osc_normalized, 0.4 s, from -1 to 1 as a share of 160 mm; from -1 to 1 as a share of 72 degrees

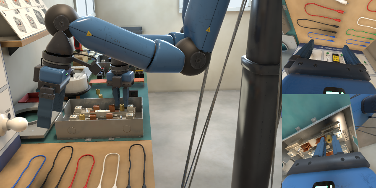R 381 -72 75, 0 0 -100, -97 26 0, 25. L 526 305 203, 24 5 -97, -1 100 5, 94. Base. Camera 303 926 475, 0 -94 -35, -100 1 -3

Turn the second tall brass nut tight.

[0.002, 0.000, 0.000, 0.000, 0.001, 0.661, 0.47, 0.000, 0.000, 0.000, 0.000, 0.000, 0.000, -1.00, 0.000, 0.000, 0.000]
